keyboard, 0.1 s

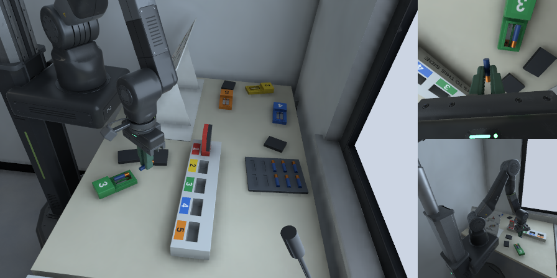R -134 588 598, 1 100 0, -74 1 68, 9. Base. Camera 675, 3 64 77, 100 -5 0

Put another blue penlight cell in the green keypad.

> a17 f7 s1 e3 x9
